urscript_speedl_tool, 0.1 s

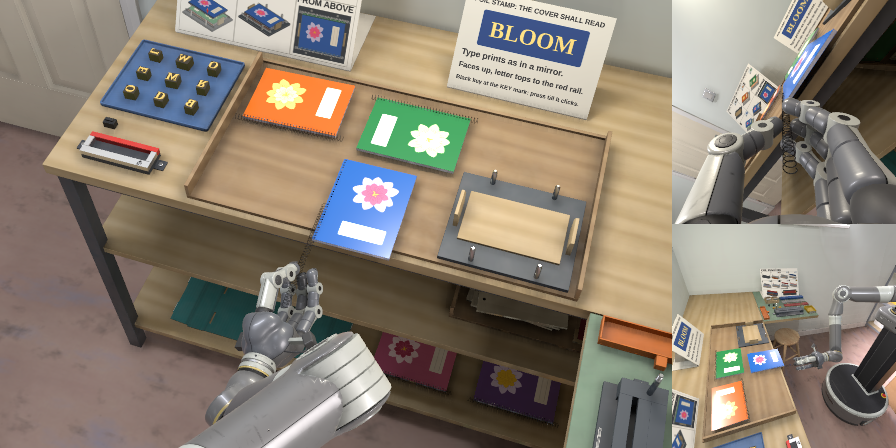R -86 1283 819, 31 0 95, 46 87 -15, 8, tips 0 -13 175, 30 6 176, 0 18 178, -30 7 176. Base. Camera 1303, -1 81 59, 100 1 0

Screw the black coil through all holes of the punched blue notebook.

speedl(in_tool([0.003, -0.009, 0.000, 0.02, 0.01, -0.13]), a=5)
rq_move(236)
set_thumb([0.000, -0.010, 0.001])
set_index([0.000, 0.010, 0.000])
set_middle([0.000, 0.013, 0.002])
set_ring([0.000, 0.019, 0.000])
set_base([0.000, 0.000, 0.00])
